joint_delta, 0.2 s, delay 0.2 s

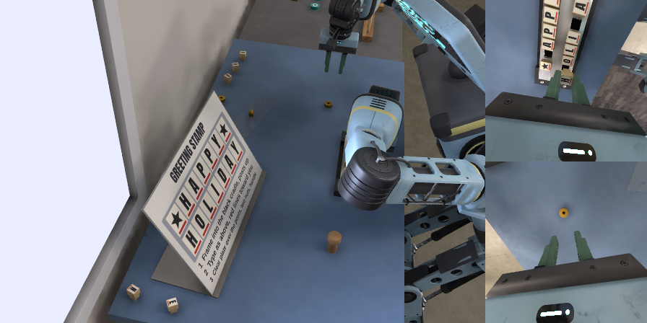R joints 142 66 -94 126 -74 97 -24, 402 -295 133, 0 0 -100, 99 -10 0, 32. L joints 137 26 -94 134 102 -82 10, 315 68 77, -1 0 -100, -99 12 1, 21. Torso joints 347. Base. Camera 563 1089 1033, 6 -72 -69, -99 -10 2

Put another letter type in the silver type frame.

L471493472503452514510489 B500500500
